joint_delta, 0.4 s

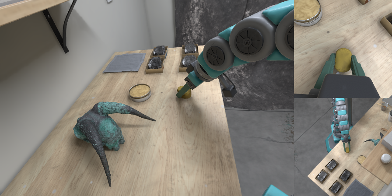R joints 3 -6 -3 27 7 18 -2, 478 -3 814, 57 -3 -82, -5 -100 1, 33. Torso joints 201. Camera 185 326 1172, 66 -40 -64, -63 -76 -17

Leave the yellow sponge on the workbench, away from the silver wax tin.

R521484516510483502483499
